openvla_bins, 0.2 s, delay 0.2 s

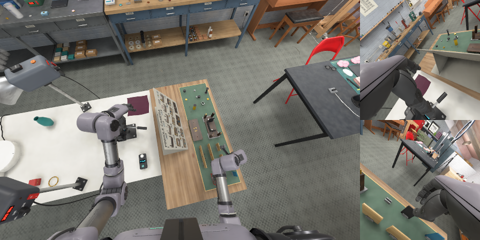R 352 230 791, 5 34 94, 94 -32 6, 18, tips 15 31 125, 22 63 126, 5 64 125, -11 40 66, -27 38 59. L -286 -9 669, 0 36 93, -29 89 -34, 96, tips 15 12 123, 26 -105 124, 5 -106 125, -16 -106 122, -40 -102 103. Base. Head -3 69. Camera 939, 0 -36 -93

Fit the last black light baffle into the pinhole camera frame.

128 129 128 128 128 128 47 128 128 128 128 128 128 128 128 128 128 128 128 128 128 128 128 128 128 128 128 128 255 128 128 128 128 128 128 128 128 128 128 128 128 128 128 128 128 128 128 128 128
